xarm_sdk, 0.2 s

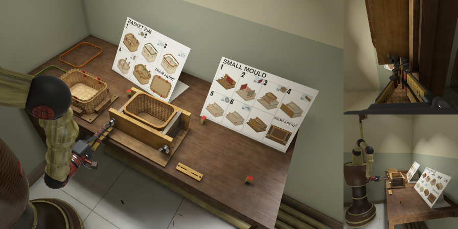R 550 56 30, 84 54 0, 0 0 -100, 0. Base. Camera 465 -627 869, 34 57 -75, 89 -45 6
arm.set_servo_cartesian([550.1, 56.2, 30.3, -90.2, 0.2, -57.1])
arm.set_gripper_position(0)
base.move(0.0, 0.0, 0.0)

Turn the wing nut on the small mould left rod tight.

arm.set_servo_cartesian([538.2, 75.3, 51.9, -90.2, 0.2, -57.0])
arm.set_gripper_position(3)
base.move(-0.1, 0.1, 0.0)
